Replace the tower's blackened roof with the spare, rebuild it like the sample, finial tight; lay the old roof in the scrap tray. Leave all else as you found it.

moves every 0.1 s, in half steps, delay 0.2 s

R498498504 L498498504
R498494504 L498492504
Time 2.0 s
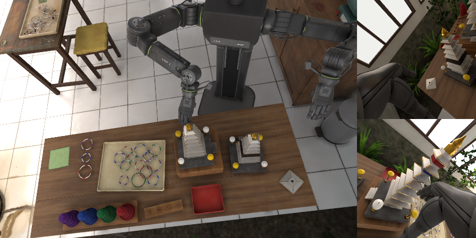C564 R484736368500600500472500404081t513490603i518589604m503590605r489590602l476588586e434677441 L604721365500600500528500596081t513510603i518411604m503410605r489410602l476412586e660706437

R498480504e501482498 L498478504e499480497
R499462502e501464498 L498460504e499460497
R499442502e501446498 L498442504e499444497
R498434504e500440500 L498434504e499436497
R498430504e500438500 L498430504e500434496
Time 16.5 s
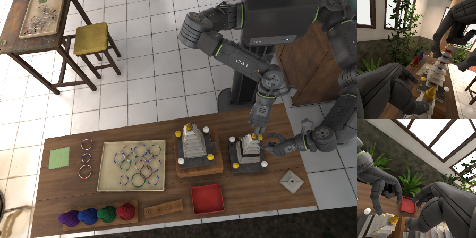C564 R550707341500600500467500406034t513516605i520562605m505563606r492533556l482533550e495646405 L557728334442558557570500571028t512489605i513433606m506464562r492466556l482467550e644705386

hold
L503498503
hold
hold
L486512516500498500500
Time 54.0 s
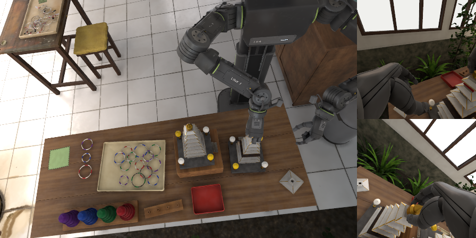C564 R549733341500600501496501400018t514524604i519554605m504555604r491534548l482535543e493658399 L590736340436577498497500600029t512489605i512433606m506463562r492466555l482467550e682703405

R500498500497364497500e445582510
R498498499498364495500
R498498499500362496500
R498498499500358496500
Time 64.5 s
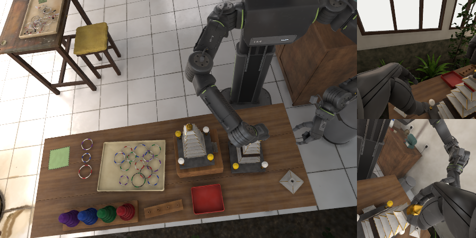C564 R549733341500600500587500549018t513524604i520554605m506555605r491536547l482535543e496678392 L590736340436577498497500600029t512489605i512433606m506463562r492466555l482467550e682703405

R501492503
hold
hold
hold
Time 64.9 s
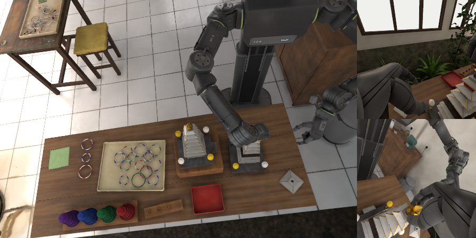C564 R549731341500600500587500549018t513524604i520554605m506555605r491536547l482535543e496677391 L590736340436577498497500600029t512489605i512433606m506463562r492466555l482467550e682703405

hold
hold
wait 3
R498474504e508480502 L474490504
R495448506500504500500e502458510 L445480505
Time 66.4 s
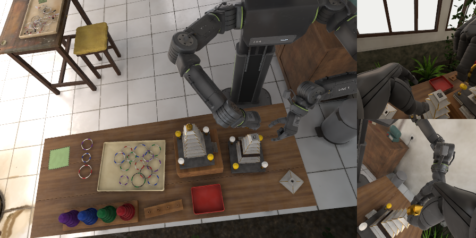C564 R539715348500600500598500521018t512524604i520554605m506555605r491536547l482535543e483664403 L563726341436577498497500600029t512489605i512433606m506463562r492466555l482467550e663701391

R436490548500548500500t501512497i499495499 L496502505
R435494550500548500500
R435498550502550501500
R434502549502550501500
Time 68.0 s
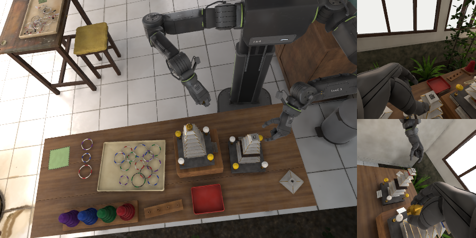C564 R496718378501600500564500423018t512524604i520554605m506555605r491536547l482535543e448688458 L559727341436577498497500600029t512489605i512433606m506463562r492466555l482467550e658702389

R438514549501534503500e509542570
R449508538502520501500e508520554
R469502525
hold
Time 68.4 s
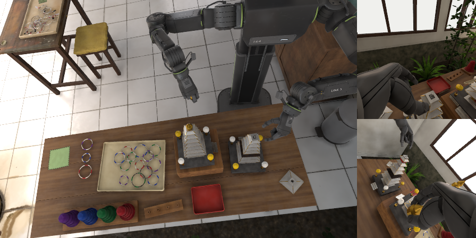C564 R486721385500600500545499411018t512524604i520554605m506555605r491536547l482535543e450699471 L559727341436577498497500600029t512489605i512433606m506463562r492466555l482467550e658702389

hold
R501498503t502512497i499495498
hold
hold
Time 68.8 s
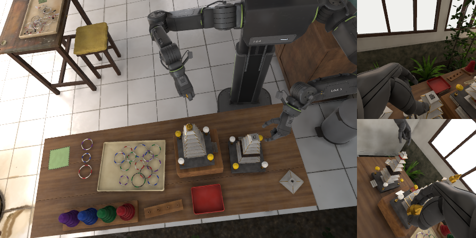C564 R483721387500600500543500410018t512524604i520554605m506555605r491536547l482535543e450700475 L559727341436577498497500600029t512489605i512433606m506463562r492466555l482467550e658702389

hold
L504498502
R506498501 L506498501
hold
hold
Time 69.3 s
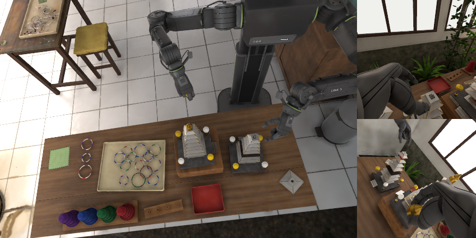C564 R483721388500600500543500410018t513524604i519554605m506555605r491536547l482535543e450700475 L559727341436577498497500600029t512489605i512433606m506463562r492466555l482467550e658702389

hold
hold
L483520503t500497500i500503500
L463544503
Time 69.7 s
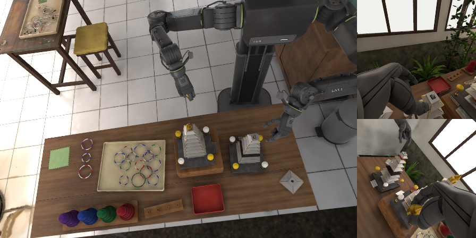C564 R483721387500600500543500410018t513524604i519554605m506555605r491536547l482535543e450700475 L559727341436577498497500600029t512489605i512433606m506463562r492466555l482467550e659702389

L451558502t501493499i501508499m500500499r500500499l501500499
L451556502t500496500i500504500m499500500r500500501l501500500
L466540502t500492500i500506500
L483522503t500491500i500505500
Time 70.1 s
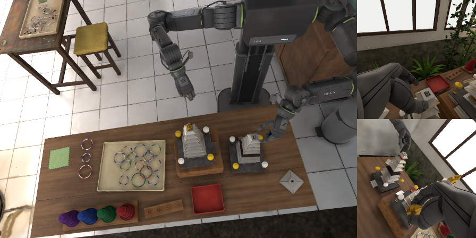C564 R483721387500600500543500410018t513524604i519554605m506555605r491536547l482535543e450700475 L554733341436577498497500600021t513485604i513438605m506463562r492466555l482467550e655705389

Lt500496500i500506500
L501500503t500496500i500503500
Lt500497499i501505499r500500499
Lt500492498i501510497m500500498r500500498l500500498
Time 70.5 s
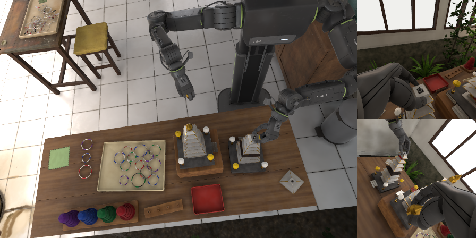C564 R483721387500600500543500410018t513524604i519554605m506555605r491536547l482535543e450700475 L550737341436577498497500600013t513478605i513442606m505463562r492466556l483467550e651708388

Lt501488496i502515495m501500497r500500497
Ll500500498
Lt502487496i502514496m500500497r499500498l500500498
Rt500512497 L503490503r499500498
L503474503m500500497r500500498l501500498
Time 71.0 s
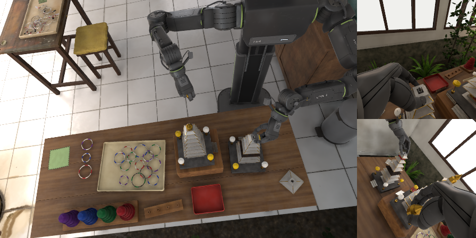C564 R483721387500600500543500410018t513524604i519554605m506555605r491536547l482535543e450700475 L550737341436577498497500600011t513477604i513444605m506463559r492466553l482467548e650708388

L503454503
L503434503t501487497m500500498r500500498l500499498e502458490
L512420503m500500498r500500498l500500498
L528408502
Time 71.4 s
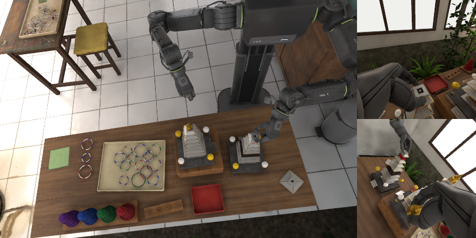C564 R483721387500600500543500410018t512524604i519554605m506555605r491536547l482535543e450700475 L550733341436577498497500600011t513477604i513444605m506463556r492466551l483467546e650707388

L551420504500498500500m500500498r500499498l500499499
L576448511500496500500
L589496521500492500500
L593544532500492500500e582524542
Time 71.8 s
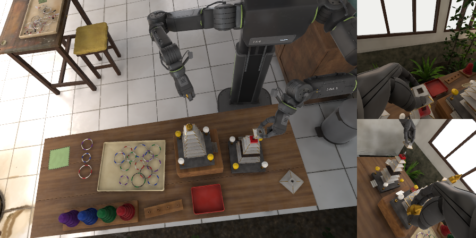C564 R483721387500600500543500410018t512524604i519554605m506555605r491536547l482535543e450700475 L555720341436577497496500600011t512477604i513444605m505463554r492466548l482466544e653699387

L585586539500490500500e575544548
L574612545500490500500t502487496m500499499r500499499l500499499e564560552
R501498503 L560626547500490500500e551570552
L549632547500490500500e538572551
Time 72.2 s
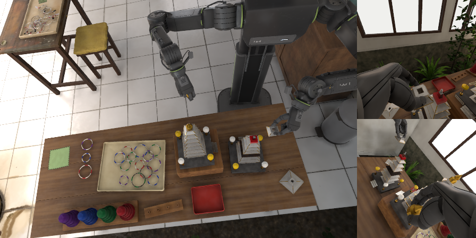C564 R483721387500600500543500410018t512524604i519554605m506555605r491536547l482535543e450700475 L569727345436577494491500600011t512477604i513444605m505463553r492465548l482466544e666701393

L539636544500490500500e527572547
L535638545500488500500e518574548
L528638544502488501500e510574546
L525640542500488500500e504576548
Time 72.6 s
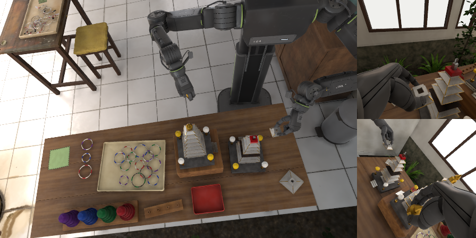C564 R483721387500600500543500410018t512524604i519554605m506555605r491536547l482535543e450700475 L577748352436577490485500599012t513477604i513444605m505462552r492464547l482465543e673713401

L521640540501490498500e495576548
L519642540501490498500e491576549
L516642538500490500500e485574548
L515644535500488500500e476572546
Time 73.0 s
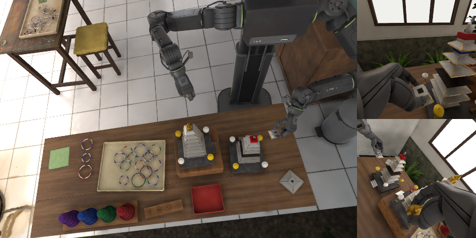C564 R483721387500600500543500410018t512524604i519554605m506555605r491536547l482535543e450700475 L580771358437577487479500598012t513477604i513444605m505462552r492464547l482465543e675725408

L511640529500490500500e471568544
L508636526500492500500e464564541
L507616519e465552532
L505588513e469538523
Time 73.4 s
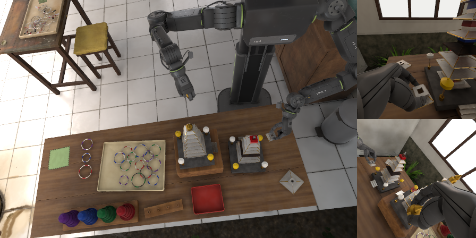C564 R483721387500600500543500410018t512524604i519554605m506555605r491536547l482535543e450700475 L582791362438577483474500597012t513477604i513444605m505462552r492464547l482465543e672737416

L504556506500498500500t501493499i501507499e478524514
L503530503t500499500i500500501e486514507
Lt500501500i500499500
Lt500502500i500499500
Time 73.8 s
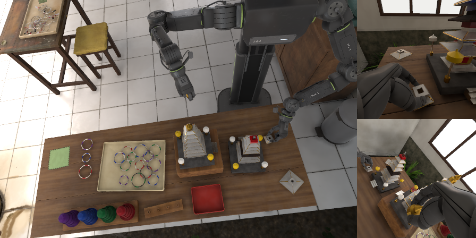C564 R483721387500600500543500410018t512524604i519554605m506555605r491536547l482535543e450700475 L583808364438577482472500596012t513477604i513443605m505462552r492464547l482465543e667744421

Lt500502500i500498499
Lt500503500
Lt500508500i500492500m500501504r500500502l500501503
Lt500508500i500492500m500502506r500501503
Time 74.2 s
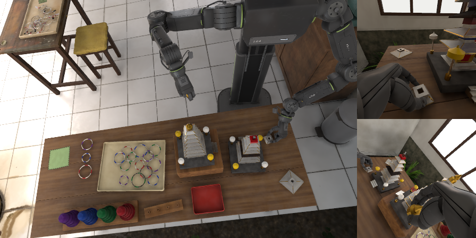C564 R483721387500600500543500410018t512524604i519554605m506555605r491536547l482535543e450700475 L583809364438577482472500596015t513480604i513441606m505462552r492464547l482465543e666745421

Lm500501507r500502504l500502505
Lt500503500m500500505r500501505l500501503
L504496502m500500504l500500502
L515478505t500501500r500500503l500500501
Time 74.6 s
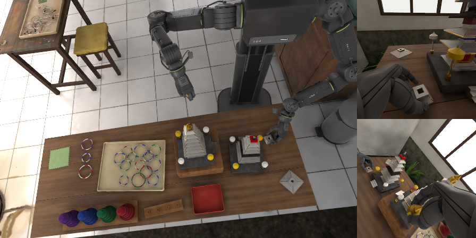C564 R483721387500600500543500410018t512524604i519554605m506555605r491536547l482535543e450700475 L583809364438577482472500596026t513487604i513433605m505464558r492466550l482466546e666744421

L529454509r500500502l501501502
L532418506500504500500e553454494
L528388502500506500500l500500501e560438484
L517366492500510500500l500500501e555428472
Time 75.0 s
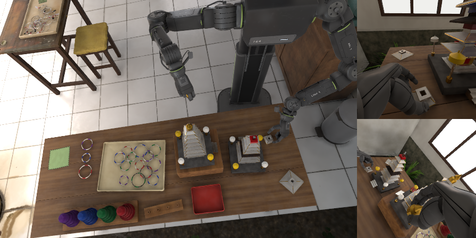C564 R483721387500600500543500410018t512524604i519554605m506555605r491536547l482535543e450700475 L585805365439577482472500596028t512489604i513433605m505464562r492466555l482467549e669743421

L507356485500512500500e545424465
L497354479500512500500e534422460
L488354474499514502500e523422455
L483354470499514502500e513424453
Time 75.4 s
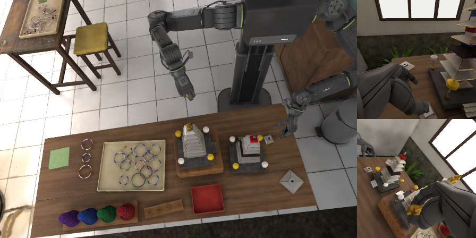C564 R483721387500600500543500410018t512524604i519554605m506555605r491536547l482535543e450700475 L588788364438577484475500597028t512489604i513433605m505464562r492466555l482467550e677733418

L477356468500514500500e505426452
L473358463500514500500e495426449
L466360460500512500500e484424444
L459364455500512500500e474426442
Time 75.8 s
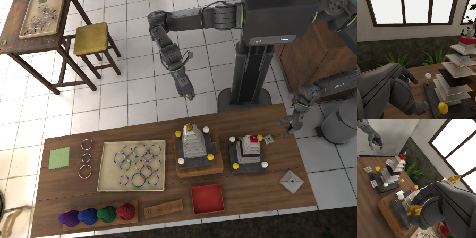C564 R483721387500600500543500410018t512524604i519554605m506555605r491536547l482535543e450700475 L585762358437577489483500599028t512489604i513433605m505464562r492466555l482468550e680721411

L450368451499512502500e463430441
L437380445499514502500e447434438
L427396444499514502500
L416432448500512500500
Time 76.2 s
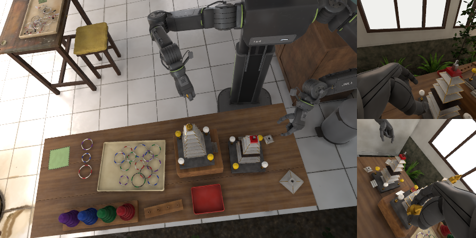C564 R483721387500600500543500410018t512524604i519554605m506555605r491536547l482535543e450700475 L578740351436577494490500599028t512489604i513433605m505464562r492466555l482468550e677709402

L414470458500508500500
L428502474
L449518486
Ri500496499 L474518495
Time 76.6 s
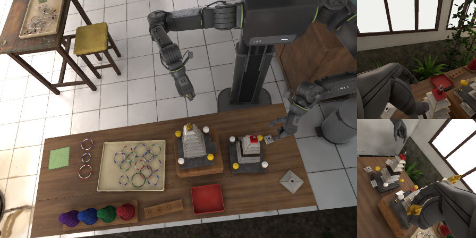C564 R483721387500600500543500410018t512524604i519554605m506555605r491536547l482535543e450700475 L564730343436577498497499600028t512489604i513433605m505464562r492466555l482468550e665702392

hold
L499504502
hold
hold
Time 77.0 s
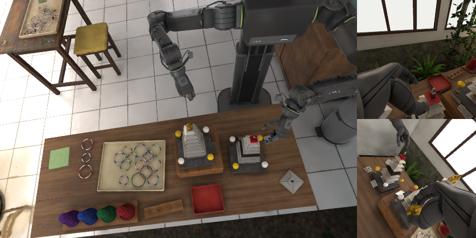C564 R483721387500600500543500410018t512524604i520554605m506555605r491536547l482535543e450700475 L559732341436577498497500600028t512489604i513433605m505464562r492466555l482468550e659704390

hold
L484522501t500497500i500503500
L465544499t500492499i500507499m500500499r500500499l500499499e467520491
L452558500t500497500i500502500m500499500r499500500
L452556500t500493499i500506499m500500499r500500499l500500499
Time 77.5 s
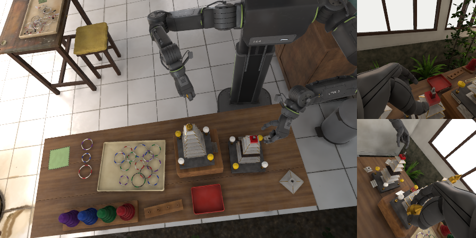C564 R483721387500600500543500410018t512524604i520554605m506555605r491536547l482535543e450700475 L559733341436577498497500600027t512488604i513433605m505464562r492466555l482468550e658704390

L466540502t500498501i500503501m500500501r500500501l500500501
L483522503t500497501i500504501
Lt500497501i500503501
L501500503t500495500i500505500
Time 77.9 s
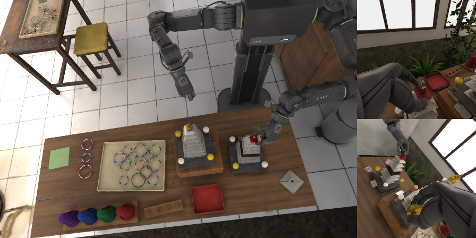C564 R483721387500600500543500410018t512524604i520554605m506555605r491536547l482535543e450700475 L551742341436577498497500600017t513481604i513440605m505464561r492466555l482467549e651709388

Lt500495499i500506499r500500499l500500499
Lt500491497i501511497m500500498r500500497l500500498
Lt501487496i502514495m500500497l501500498
Li502513496l501500498
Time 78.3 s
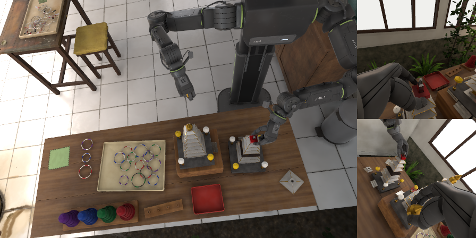C564 R483721387500600500543500410018t512524604i520554605m506555605r491536547l482535543e450700475 L550743341436577498497500600015t513480605i513441606m505464562r492466556l482467550e650710388

L503488503t501485496i502514496m500500497r500500498l501500498
L503466503m500500497r500500498
L503440503t501486497r500500498l500500498
L503414503m500500497r500500498l500500498
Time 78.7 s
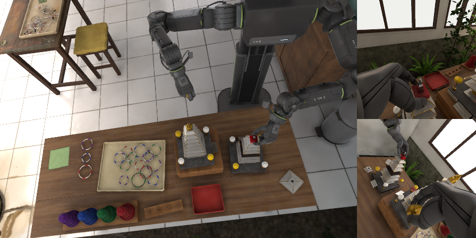C564 R483721387500600500543500410018t512524604i520554605m506555605r491536547l482535543e450700475 L550743341436577498497500600014t512480604i513442605m506464559r492466552l482467548e650710388

L512402503e509446491
L528400502m500500497r500500498l500500498e524438496
L550424506500498500500
L574458512500494500500
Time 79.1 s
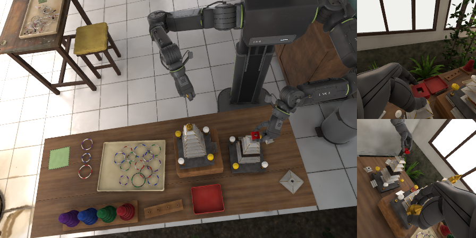C564 R483721387500600500543500410018t512524604i520554605m506555605r491536547l482535543e450700475 L550732341436577498496500600014t512480604i513442605m506464555r492466550l482467545e651704387

L587504522500492500500m500499499r500499499l500499499
L591552531500490500500
L584590538500488500500
L572614544500488500500e559562549
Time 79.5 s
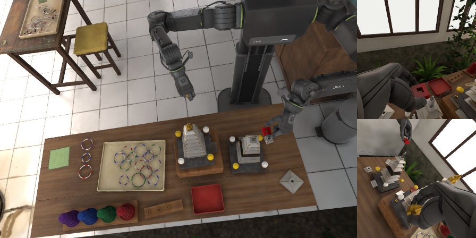C564 R483721387500600500543500410018t512524604i520554605m506555605r491536547l482535543e450700475 L562724342436577496493500600014t512480604i513442605m506463553r492466548l482466544e659699389

Rt502512496 L558624546500488500500r499499499l500499499e548566549
L547630546500488500500e536570547
L541634545500486500500e525574547
L534636546500486500500e516576547
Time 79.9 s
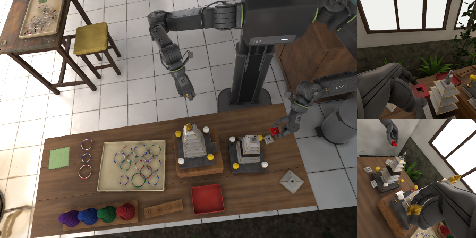C564 R483721387500600500543500410018t513524604i520554605m506555605r491536547l482535543e450700475 L573742348436577491487500599015t512480604i513442605m506463553r492465547l482465543e670708397

L532636546500486500500
L527638546500488500500
L524638544500488500500e494576550
L520638542500488500500e489572548
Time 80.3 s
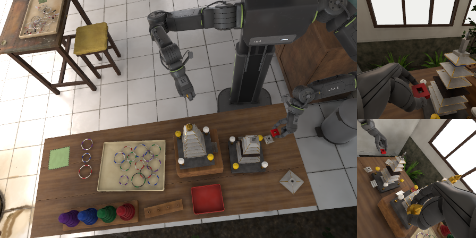C564 R483721387500600500543500410018t514524604i520554605m506555605r491536547l482535543e450700475 L578763355437577486479500598015t512480604i513442605m506463553r491464547l482465543e673720404

L517636541500488500500e481570546
L514632537500488500500e477568545
Rt500511497i499495499 L510616531500490500500e476558537
L507590523e479542528
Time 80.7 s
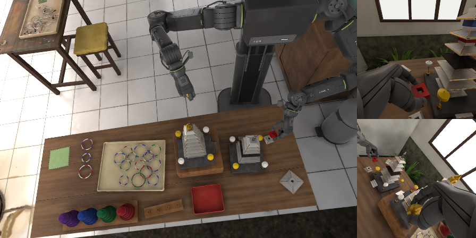C564 R483721387500600500543500410018t514524604i520554605m506555605r491536547l482535543e450700475 L581783360438576483473500596015t512480604i513442605m506463553r491465547l482465543e672732412

L504560515
hold
hold
hold
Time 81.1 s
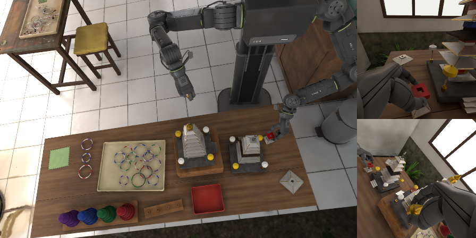C564 R483721387500600500543500410018t513524604i520554605m506555605r491536547l482535543e450700475 L582800364439576480469500595015t512480604i513442605m506463553r491465547l482465543e669740418

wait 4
L502500501
hold
hold
L502498501
hold
Rt499511497i499495498
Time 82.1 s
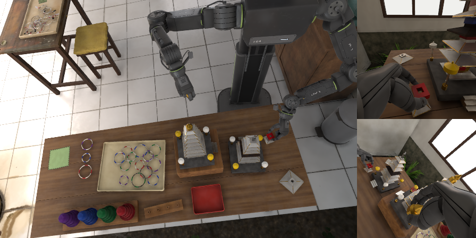C564 R483721387500600500543500410018t513524604i520554605m506555605r491536547l482535543e450700475 L582801364439577480469500595015t512480604i513442605m506463553r491465547l482465543e668741418

L502500501
L502512501
L504522502502500501500
L504528502504500502500
L504526502t501489498i501511498
